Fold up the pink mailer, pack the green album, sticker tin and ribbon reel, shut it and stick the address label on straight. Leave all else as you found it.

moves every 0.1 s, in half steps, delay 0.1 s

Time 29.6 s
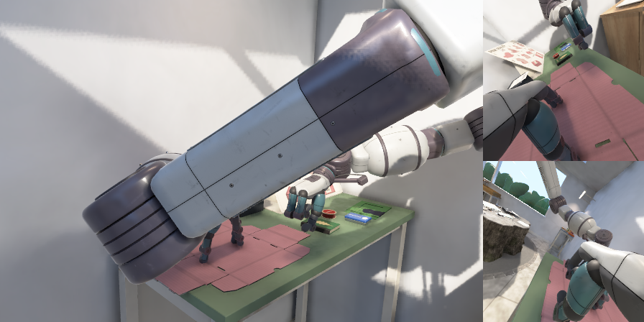C512 R540593481471592473427460444004t524527634i530552580m507550580e679526515 L489610484499600502437502422119t522509652i530370654m506369654e473541355

R512506490499536484500
R512508490500536485500
R510508493500534485500e516478504
R506508494500534485500e514504492
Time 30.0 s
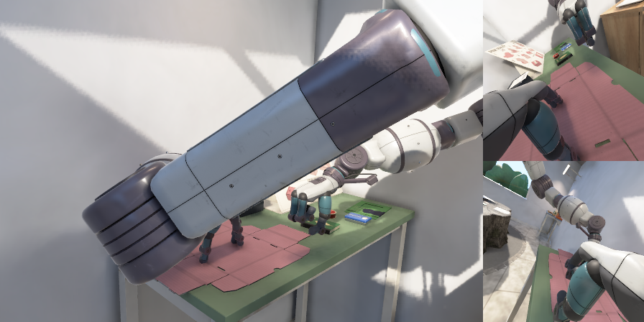C512 R543594480476595480411470465004t524527634i530552580m507550580e684518517 L489610484499600502437502422119t522509652i530370654m506369654e473541355

R503510495499534484500
R499512496501536483500
R496514499501536483500
R494516500501536483500
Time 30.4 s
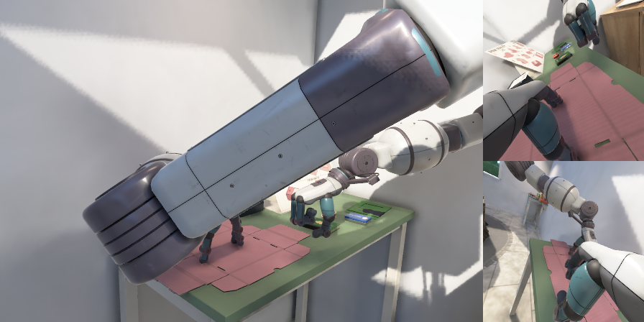C512 R544596478482597484403480488004t524527634i530552580m507550580e686520515 L489610484499600502437502422119t522509652i530370654m506369654e473541355

R492516502502536485500
R492516502504538484500 Lm500514504
R490518503501538483500
R489518503501536483500
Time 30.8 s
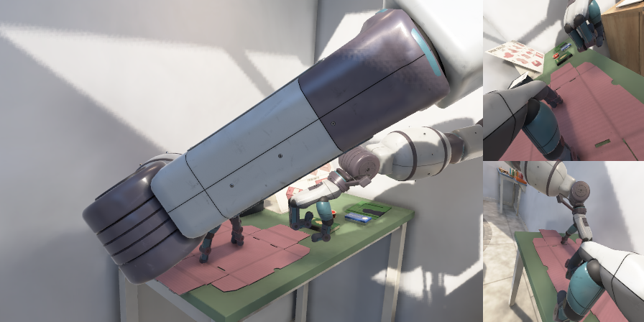C512 R544599479490599488401491513004t524527634i530552580m507550580e686530510 L490610484500600503437502422118t522509652i530370654m506370655e473541355

R489520505501536483500
R489520503503536482500 Lm500513502
R489520503502536480500
R487518504502536480500
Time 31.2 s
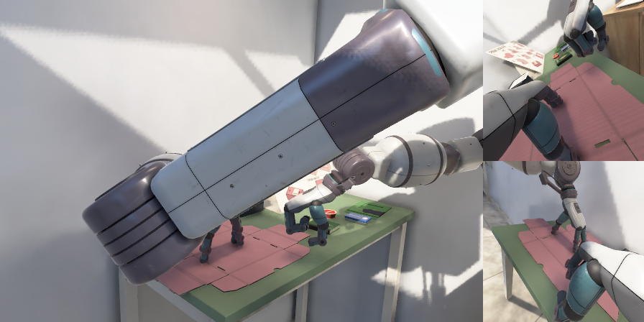C512 R542602479498599489407502537004t524527634i530552580m507550580e680539506 L490610484500600503437502422118t522509652i530370654m506370655e473541355

R487520504500536481500e449540484
R487522504500536481500e447538485
R489526503500534481500
R489532503501532483500
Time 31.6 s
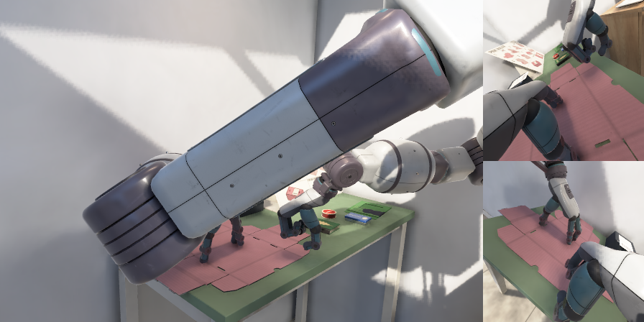C512 R540606480506599488420512559004t524527634i530552580m507550580e671547502 L490610484500600503437502422118t522509652i530370654m506370655e473541355

R492542502502522487500
R494550502501512491500 Lm501512502
R498546501
R496534501 Lt501497501
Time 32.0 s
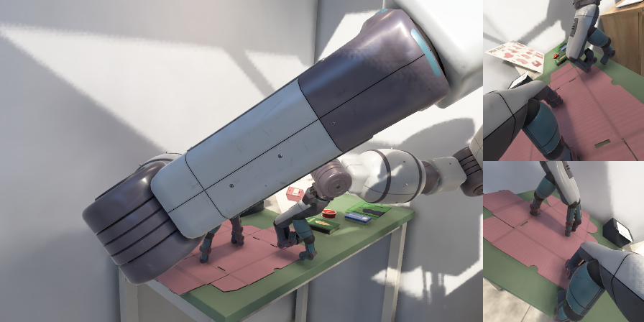C512 R539614480512598487430518570004t524527634i530552580m507550580e664554498 L490610484500600503437502422118t522509652i530370654m506370655e473541355

R497518503
hold
Lt501498500
Lt501499500
hold
Lt501497501
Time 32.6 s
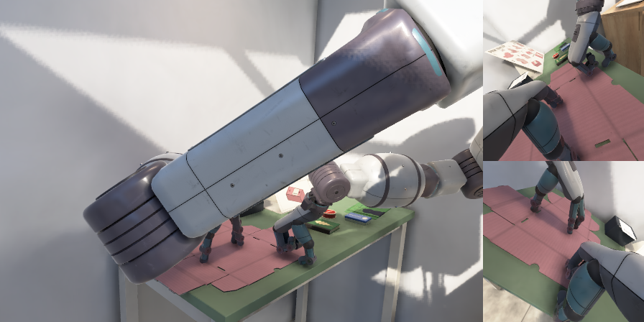C512 R539616480512598487430518570004t524527633i530552580m507550580e663555497 L490610484499600503437502422118t522509652i530370654m506370654e473541355

hold
hold
Lt501498500
Lt501499500
Lt501498500
Lt501497501
hold
hold
hold
Lt501498500
hold
hold
Lt501497501
hold
hold
hold
hold
Lt501498500
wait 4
Lt501498501
hold
hold
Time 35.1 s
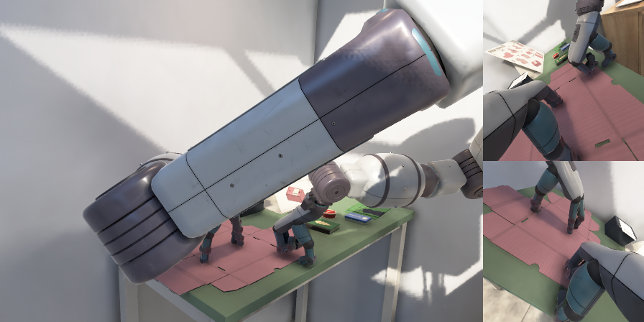C512 R539616480512598487430518570004t524527633i530552580m507550580e663555497 L490610484499600502437501422118t522508653i530370654m506370654e473541355

Lt501498500
R496508507 Lt501499500
R491508517
R485508526 Lt501500500
R483508526
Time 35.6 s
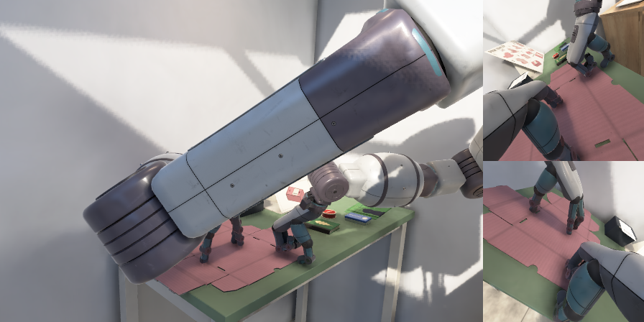C512 R538616482512598487430518570004t525526633i530552580m507550580e663555497 L490610484499600502437501422118t522508652i530370654m506370654e473541355

R485508519e488496508 Lt501500499
R488508514
R488510514 Lt501498501
Lt501499501
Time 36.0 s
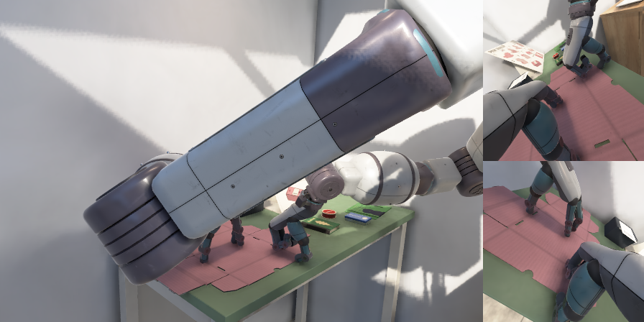C512 R536616484512598487430518569007t524523635i530552580m507550580e661554499 L490610484499600503437501422119t522509651i530370654m505370654e473541355

R491512513
hold
Lt501499500m502512503
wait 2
Lm502513503
hold
